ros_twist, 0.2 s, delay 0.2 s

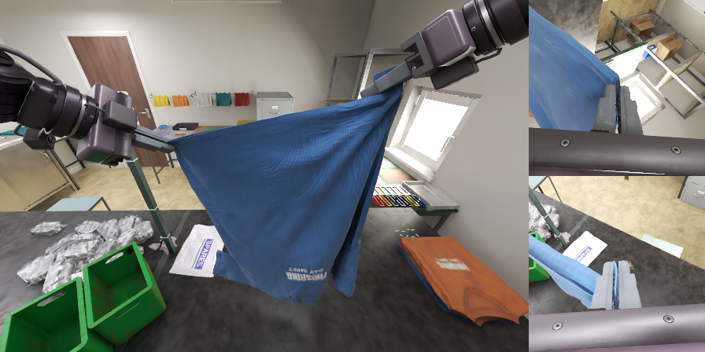R 484 -186 789, 64 46 -62, 59 -80 1, 3. L 480 200 692, 65 -46 -60, 73 17 66, 3. Base. Head 0 32. Camera 145 0 830, 85 0 -53, 0 -100 0

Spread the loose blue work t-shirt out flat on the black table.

right_twist: {linear: {x: 0.001, y: -0.043, z: -0.003}, angular: {x: 0.03, y: -0.04, z: 0.06}}
right_gripper: {position: 0.000}
left_twist: {linear: {x: 0.000, y: 0.013, z: 0.128}, angular: {x: 0.44, y: -0.06, z: 0.14}}
left_gripper: {position: 0.000}
cmd_vel: {linear: {x: 0.000, y: 0.000}, angular: {z: 0.00}}
head: {pan: 0.00, tilt: 0.00}
